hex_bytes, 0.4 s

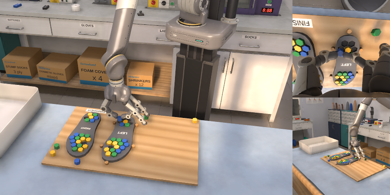R -107 806 1033, 4 100 -1, 99 -4 -16, 12, tips 0 -22 158, 30 116 164, 0 14 160, -30 115 164. Base. Camera 862, 1 56 83, 100 -1 0

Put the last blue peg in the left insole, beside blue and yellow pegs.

7FF81C87D7FF8027E2FFF800800800800800800800800800800800800800800800
